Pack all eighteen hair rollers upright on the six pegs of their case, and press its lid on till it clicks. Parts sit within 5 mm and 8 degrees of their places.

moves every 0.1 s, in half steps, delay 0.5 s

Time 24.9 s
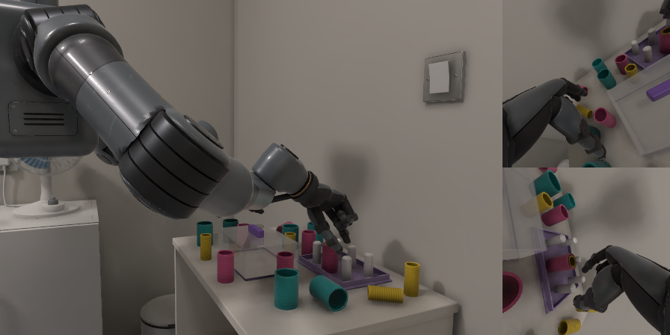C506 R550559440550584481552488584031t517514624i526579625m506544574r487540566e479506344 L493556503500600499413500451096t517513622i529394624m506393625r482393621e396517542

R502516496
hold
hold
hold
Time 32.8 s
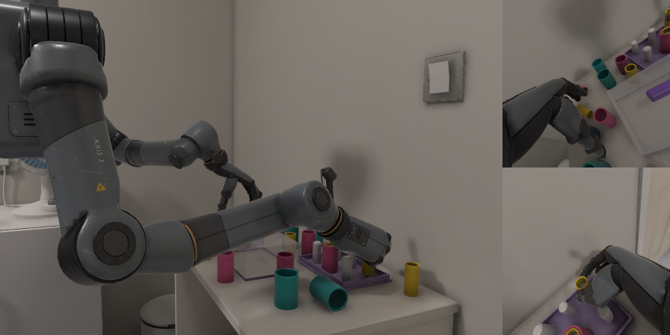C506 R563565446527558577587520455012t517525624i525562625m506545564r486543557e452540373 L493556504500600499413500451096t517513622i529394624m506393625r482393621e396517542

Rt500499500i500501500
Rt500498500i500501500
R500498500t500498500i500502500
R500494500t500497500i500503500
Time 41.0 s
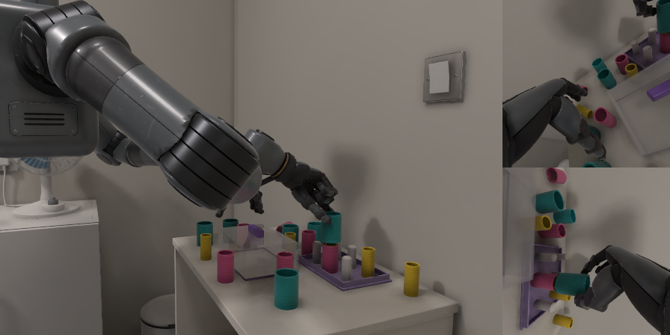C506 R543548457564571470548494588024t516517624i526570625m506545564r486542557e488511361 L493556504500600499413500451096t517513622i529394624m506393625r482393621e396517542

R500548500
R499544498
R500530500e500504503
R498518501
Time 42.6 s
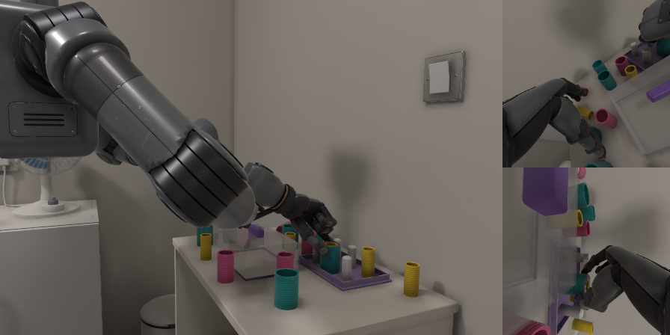C506 R544564457564571470548494587026t517515623i526571625m506545564r486542557e486516363 L493553504500600499411500454096t517513622i529394624m506393625r482393621e395515545

R475462506503494510500t500501500m500499507r500499505 L508482581500532500500
R448458514504490519500m500500506r500499505 L508482581500532500500
R424464522505486526500m500500504r500499505 L506482582500534500500
R410476527506484528500m500501503 L506482582500534500500
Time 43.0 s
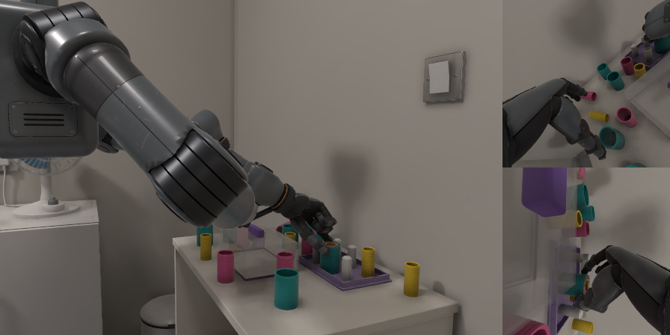C506 R543563457563571470548494588030t517513623i526574625m506545564r487542557e486516362 L495547520500600500403500475096t517513622i529394623m506393625r482393621e387504553

R404482529506484528500 L506482582500534500500
R401484528507484530500e501498502 L506484582501534502500
R401484528507484530500 L507484580501534502500
R404484529505484531500 L508488578500534500500
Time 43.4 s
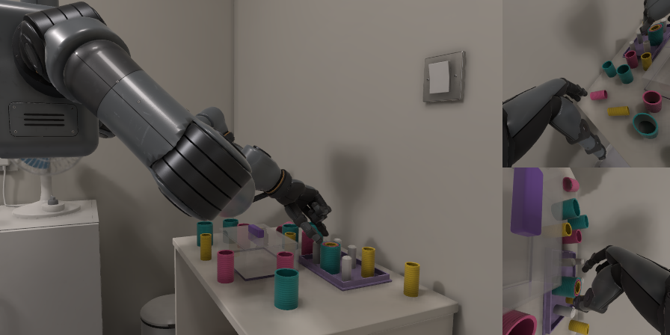C506 R535556459557578476543496590033t517512623i527580625m506543572r487541564e487513360 L497543538500600500400500501096t517513622i529394623m506393625r482393621e384493557

R403484530505484531500 L506500572500532500500
R405486530506484528500 L507510562500528500500
R404494529507484530500 L503516540500522500500
R406504528507484530500 L500518517500514500500
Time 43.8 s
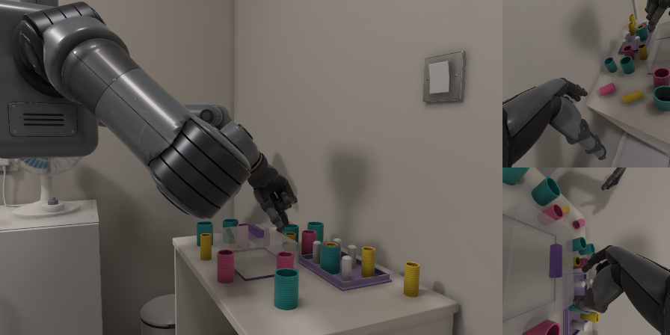C506 R513552465542590486532500595033t517513623i527580625m506544574r487540567e486513360 L498539556500600500403500526096t517513622i529394623m506393625r482393621e387488559

R418526524506484528500 L500512503
R437544519505486524500
R466544511504490519500
R488534504504494512500
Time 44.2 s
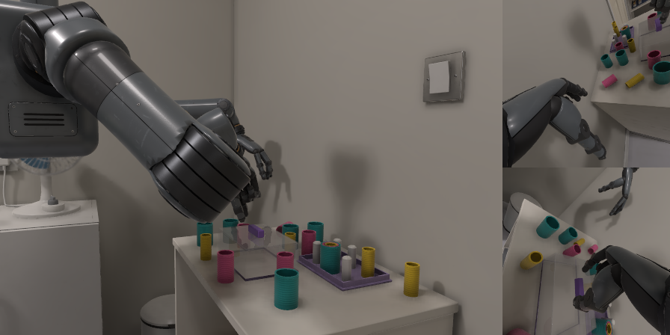C506 R491549472522597494519502598033t517513623i527580625m506544574r487540567e486516363 L500540571500600499412500547096t517513622i529394623m506393625r482393621e396489557

R497520500
R499506498
L498500501
hold
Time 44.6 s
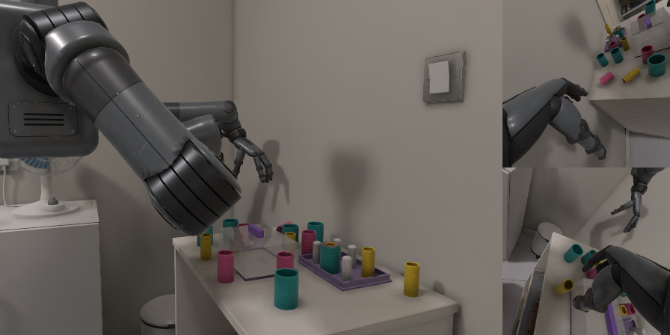C506 R474556477503600499508500600033t517513623i527580625m506544574r487540567e483520365 L500542572500600499414500551096t517513622i529394623m506393625r482393621e397489557

hold
hold
R503514498t500505500i499495499
R504526495
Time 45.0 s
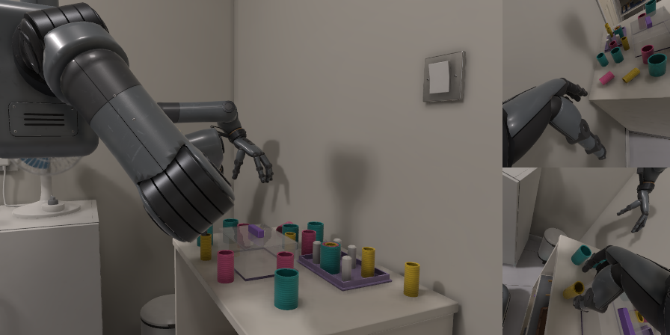C506 R474559477500600501506499600033t517513623i527580625m506544574r487540567e482521364 L500542572500600500414500551096t517513622i529394623m506393625r482393621e397489557

R502528496i499495500
R500522497500498500500t500504500i499496500
R499514498i499496500
R500508500t500504500i499495500
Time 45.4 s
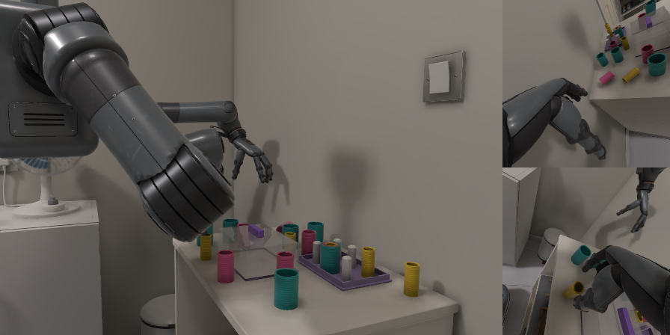C506 R474560477500600501506499600032t517514624i526579625m506544574r487540567e481521364 L500542572500600500414500551096t517513622i529394623m506393625r482393621e397489557

Rt500504500i499496500
Rt500504500i500496500
Rt500504500i499495500
Rt500504500
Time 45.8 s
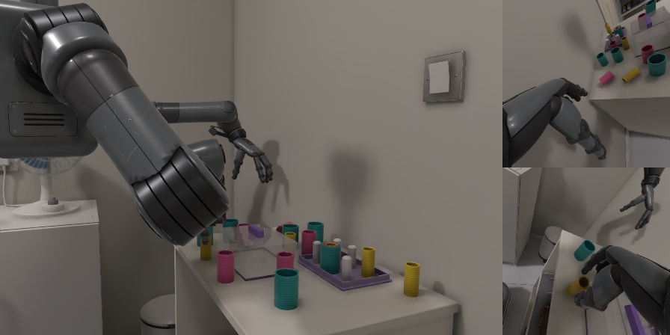C506 R474565476500600500506500600023t517519624i526573625m506544574r487540567e480522363 L500542572500600500414500551096t517513622i529394623m506393625r482393621e397489557

R500498500t500504500i500495500
R500494500t500504500i499495500
R500484500t500502499i500498499
R500472500500502500500t501506499i500495498m500500499r500500499
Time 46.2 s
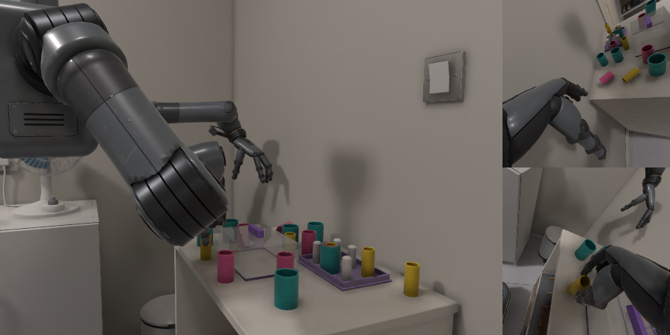C506 R474566476500600501506500600016t517524624i525567625m506544574r487540567e480522363 L500542572500600500414500551096t517513622i529394623m506393625r482393621e397489557

R504450499500510500500t501510498i499491497m500500497r500500497
R510430497500518500500
R526420495500520500500t502510498i499490497m500500497r500500497e522482506
R544422495498522501500i499489497m500500497r500500497
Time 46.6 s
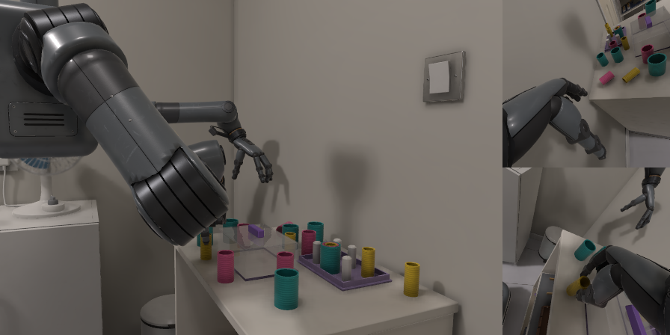C506 R474564476500600500506500600012t516525624i525564625m506544574r487540567e480521363 L500542572500600500414500551096t517513622i529394623m506393625r482393621e397489557

R563434491498522501500m500500497r500500497
R577448490500522500500i499490497m500500497r500500497
R586466488500524500500
R590480488500524500500t503511497m500500497r500501497
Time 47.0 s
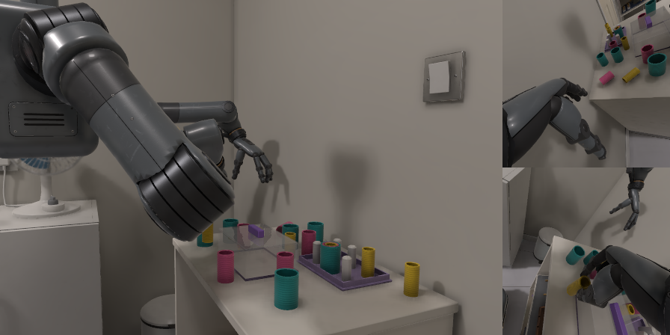C506 R477550476500600501517499599011t516527623i525564625m506544571r487540563e483519364 L500542572500600500414500551096t517513622i529394623m506393625r482393621e397489557

R595490487500524500500
R596496486499522498500m500500497r500501498
R595502487499522498500
R595504487500524500500
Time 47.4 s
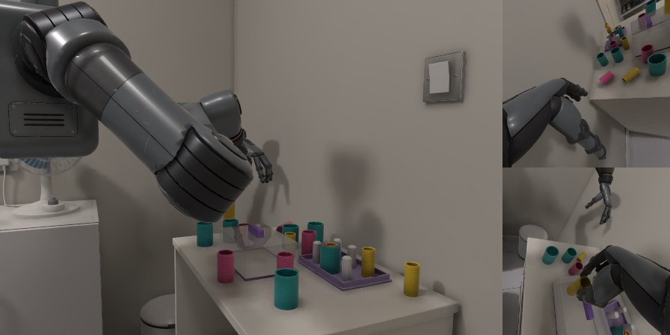C506 R493538474499600500534500594011t516527624i525563625m506544568r487540560e488514363 L500542572500600500414500551096t517513622i529394623m506393625r482393621e397489557

R595506487500524500500m500501499r500501499
R592508486500522497500
R582518489500522497500
R567530490499520498500
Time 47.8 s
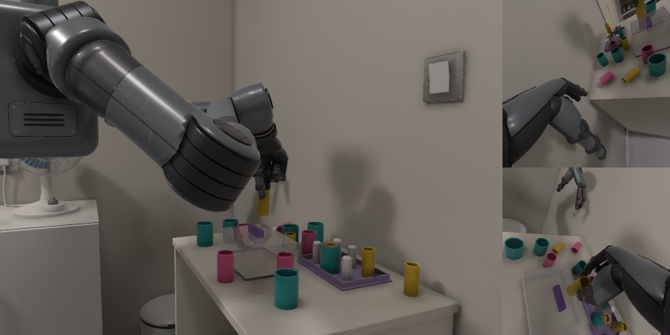C506 R514537471499600500549500587011t516527623i525563625m506544564r487542557e490511363 L500542572500600500414500551096t517513622i529394623m506393625r482393621e397489557

R540534493500512500500
R513526498502506499500
R502516499
hold
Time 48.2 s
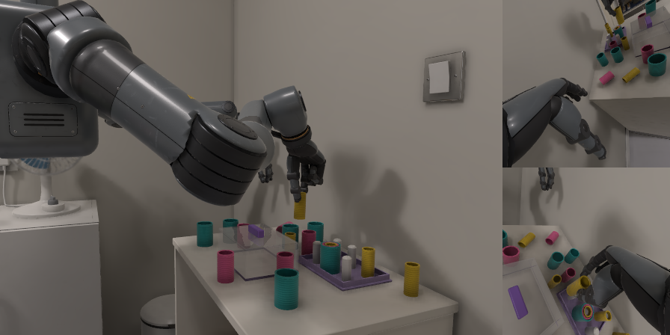C506 R534540469499600500564500577011t516527623i525563625m506545563r486542556e491510365 L500542572500600500414500551096t517513622i529394623m506393625r482393621e397489557

hold
hold
hold
R500516500502500499500
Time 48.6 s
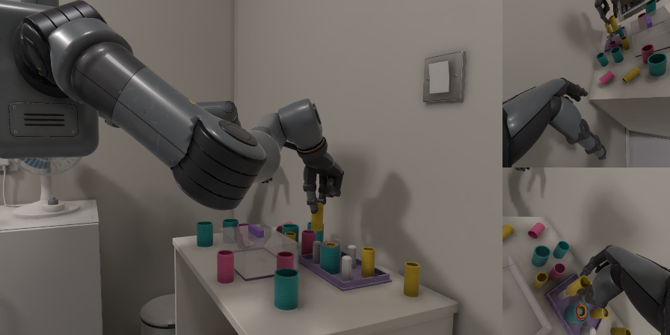C506 R539545468499600501569500573011t516527623i525563625m506545563r486543556e491512366 L500542572500600500414500551096t517513622i529394623m506393625r482393621e397489557

R502534499503500498500
R500532500
R500522500
R500520500
R499524498
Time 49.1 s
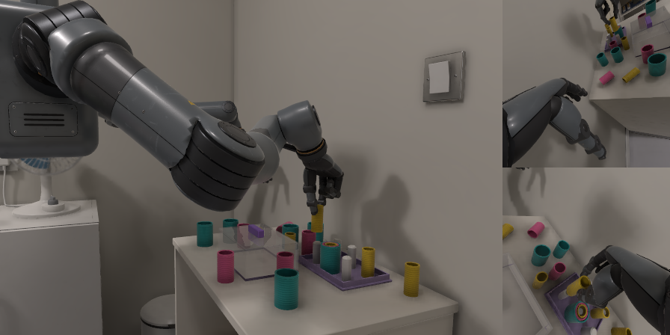C506 R539547468500600501569499573011t516527623i525563625m506545563r486543556e490513366 L500542572500600500414500551096t517513622i529394623m506393625r482393621e397489557

R497534500
R498544501
R500544500
R500536500
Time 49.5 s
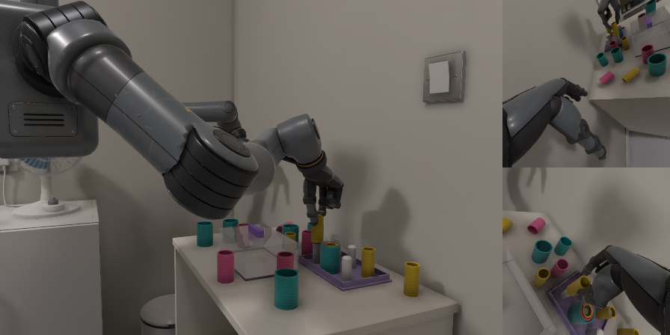C506 R540553468500600502569498573011t516527623i525563625m506545563r486543556e488515366 L500542572500600500414500551096t517513622i529394623m506393625r482393621e397489557

R500518500
R499506498
hold
hold
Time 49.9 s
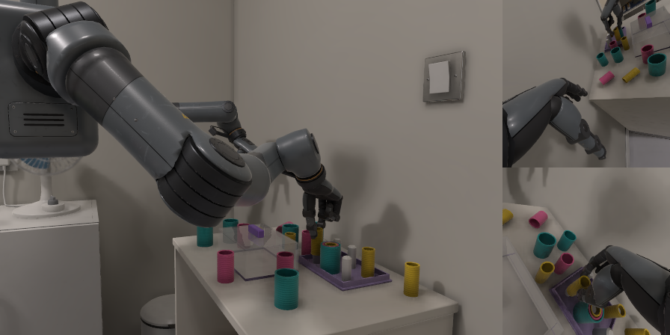C506 R539561468500600502569498573011t516527623i525563625m506545563r486543556e486518366 L500542572500600500414500551096t517513622i529394623m506393625r482393621e397489557

R500500500t503508499i499492498
Rt501503499i500497499
Rt500499500i500501500
Ri500501500
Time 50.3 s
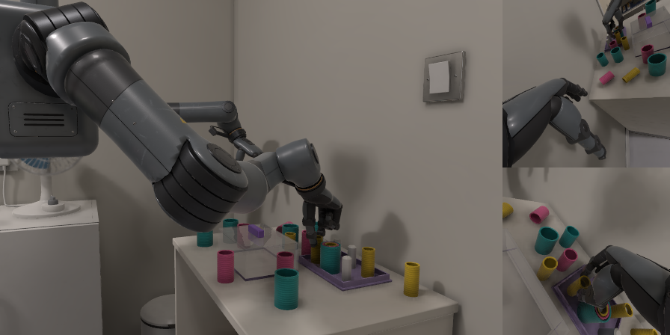C506 R539564468501600502569498573011t516527623i525564625m506545563r486543556e485519367 L500542572500600500414500551096t517513622i529394623m506393625r482393621e397489557

R500498500t500498500i500502500
R500494500t500498500i500502500
R500484500t500494500i501506500m500499502r500499502e508490497
R498474501499498498500t500491500i501510500m500499505r500499505e511486494
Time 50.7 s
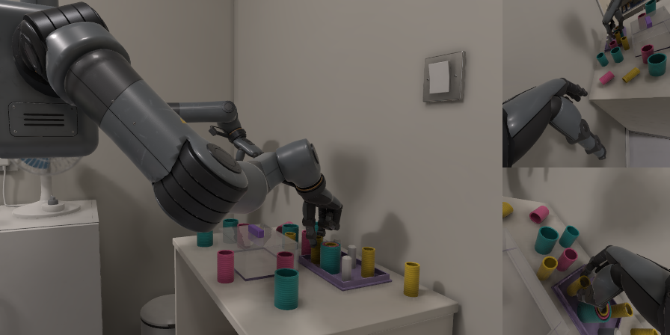C506 R539564468501600502569498573013t516526623i525565625m506545563r486543556e485519367 L500542572500600500414500551096t517513622i529394623m506393625r482393621e397489557

R495468504499488498500m500500506r500499505
R490468510500476500500t501496500m500500506r500499506
R482474519500468500500i500502500m500500506r500499505
R472482526498464501500m500499505r500499504
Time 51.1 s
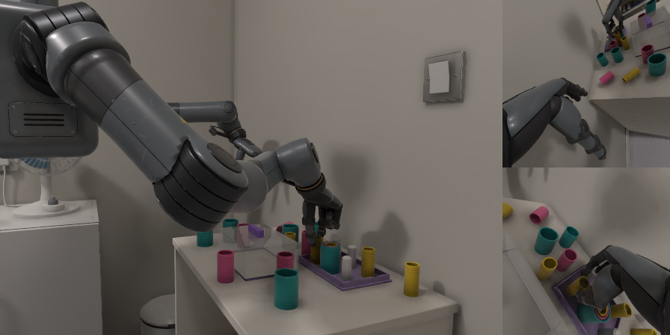C506 R539562468501600502569498573017t516523623i525568625m506545564r487542557e486518366 L500542572500600500414500551096t517513622i529394623m506393625r482393621e397489557

R467486529498462501500
R465490531500462500500r500500501
R465498531500464500500r500500501
R467504529500464503500
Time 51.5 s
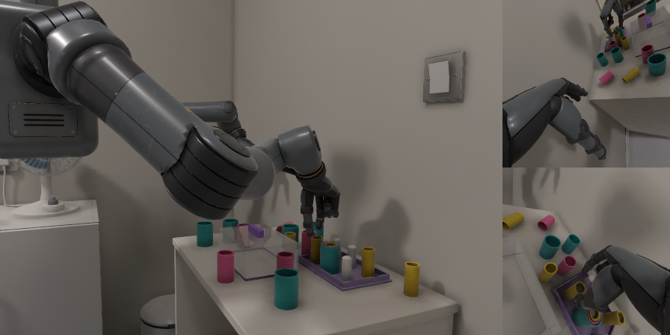C506 R537556470501600502556498583028t517516623i526576625m506544572r487540564e489513366 L500542572500600500414500551096t517513622i529394623m506393625r482393621e397489557

R473512525500466503500
R479522518500470500500
R487520510500478500500
R495514504500488500500
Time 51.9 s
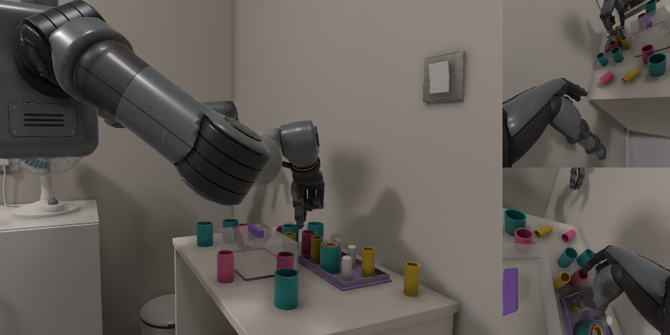C506 R529555477501600501530499595028t517516623i526577625m506544575r487540566e493510368 L500542572500600500414500551096t517513622i529394623m506393625r482393621e397489557

R498506501500494500500
hold
R502500499
hold
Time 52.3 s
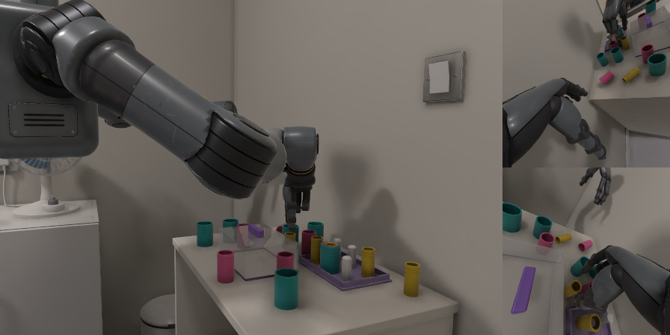C506 R525558481500600500508500600028t517516623i526577625m506544575r487540567e495510372 L500542572500600500414500551096t517513622i529394623m506393625r482393621e397489557

hold
hold
R500514497t500505500i500495500
R502526496
R500528497t500505500i500495500
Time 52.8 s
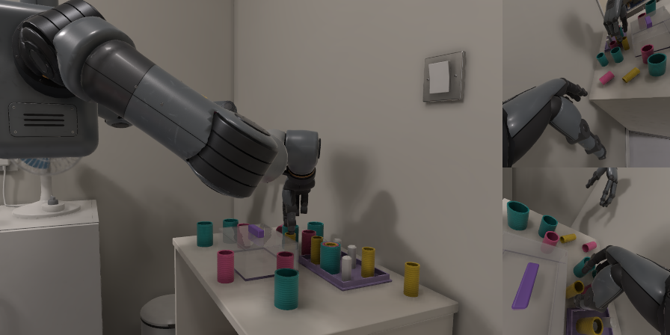C506 R525559481500600500506500600028t517516623i526577625m506544575r487540567e495510373 L500542572500600500414500551096t517513622i529394623m506393625r482393621e397489557

R500522500t500504500i500495500
R500516500t500503500i500495500
R499508498t500503500i500495500
Rt500504500i500495500
Rt500504500i500495500
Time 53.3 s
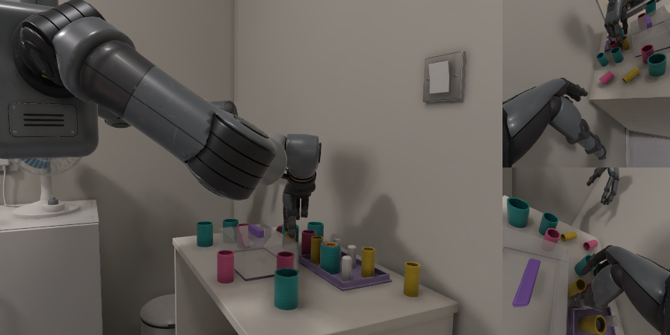C506 R525563480500600500506500600022t517520623i526572625m506544575r487540567e494511373 L500542572500600500414500551096t517513622i529394623m506393625r482393621e397489557

R500498500t500504500i500494500
R500494500t500501500i500497499
R500484500t501505499i500494498m500500499r500500499
R500470500500504500500t501510498i499491497m500500497r500500497
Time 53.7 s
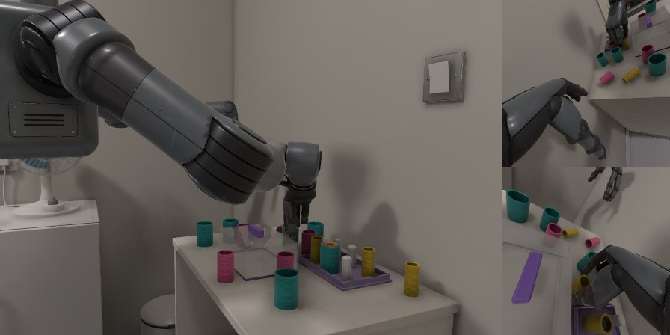C506 R525566480500600500506500600015t517523623i525567625m506544575r487540567e494512373 L500542572500600500414500551096t517513622i529394623m506393625r482393621e397489557

R504448499500514500500t501511497i499491497
R512430496500524500500t501512498i499489497m500500497r500500497
R528424491500530500500t502511498m500500497r500500497
R548426487500534500500m500500497r500500497
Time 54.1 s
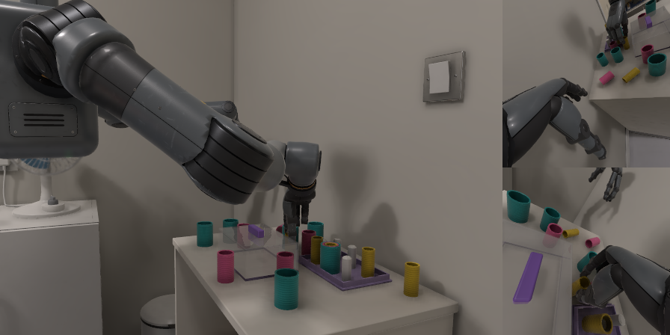C506 R525565480500600500506500600012t517525624i525563625m506544575r487540567e494511373 L500542572500600500414500551096t517513622i529394623m506393625r482393621e397489557

R570448483498536501500m500500497r500500497
R584472480498534501500
R586492478500532500500m500500497r500501497
R574502480500530500500
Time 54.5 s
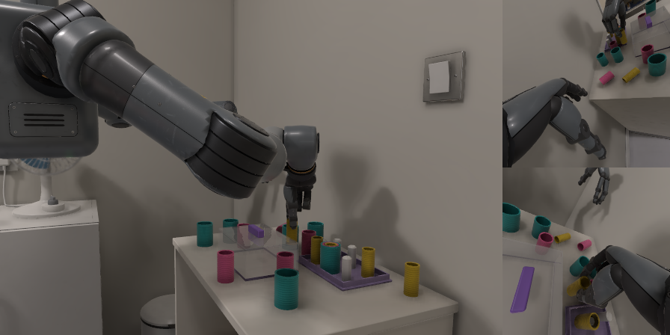C506 R527552480500600501519500598010t516527623i525563625m506544571r487540563e495508371 L500542572500600500414500551096t517513622i529394623m506393625r482393621e397489557

R549512486500520500500t503511497m500500497r500501498
R522516493500510497500
R506512498500504497500
R500504500t503510498m500501499r500501499
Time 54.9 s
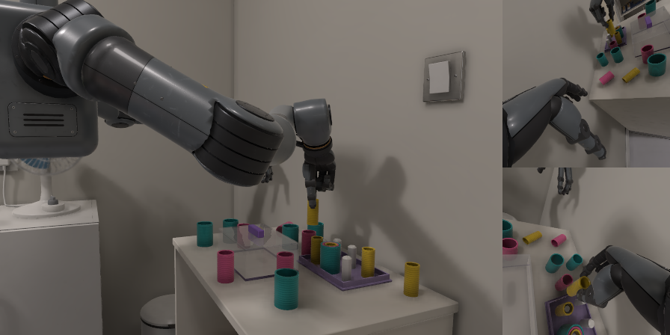C506 R543543476499600500544500590010t516526624i525563625m506544568r487540560e498505372 L500542572500600500414500551096t517513622i529394623m506393625r482393621e397489557

hold
hold
hold
R500516500502500499500
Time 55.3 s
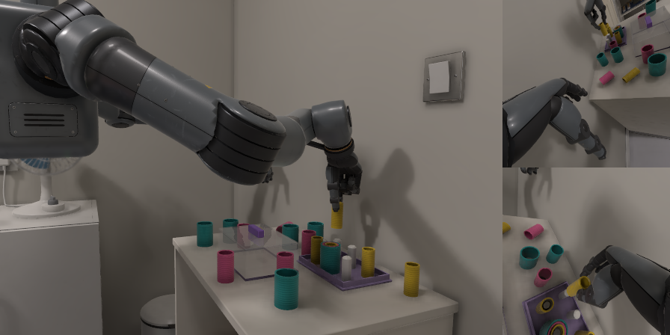C506 R552545473500600500555500583010t516527623i525563625m506544564r487541557e497506373 L500542572500600500414500551096t517513622i529394623m506393625r482393621e397489557

R500532500504500499500
R500532500504500499500
R502522499
R500520500
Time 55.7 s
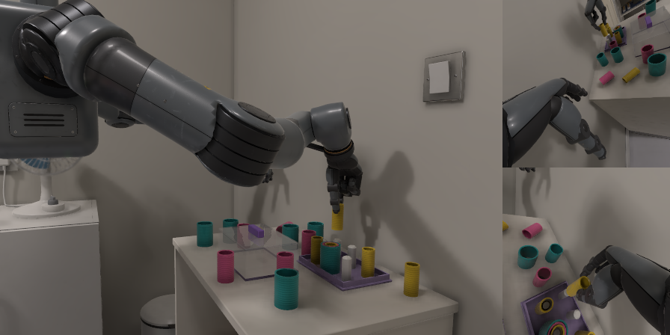C506 R552546473500600500555500583011t516526623i525563625m506545564r486542556e497506373 L500542572500600500414500551096t517513622i529394623m506393625r482393621e397489557

R500524500
R500536500
R500544500
R498542501
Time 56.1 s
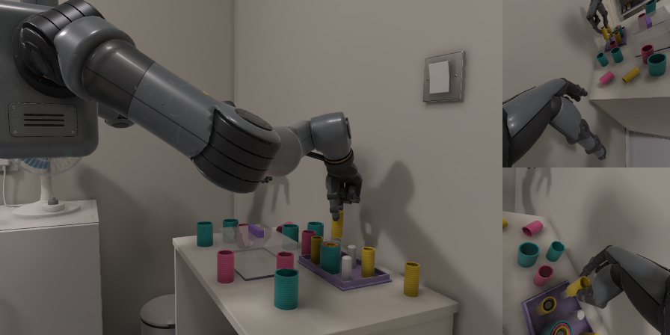C506 R552551474500600503555497583011t516526623i525563625m506545564r486542556e496509373 L500542572500600500414500551096t517513622i529394623m506393625r482393621e397489557

R499534498
R499520498
Re502496499
hold
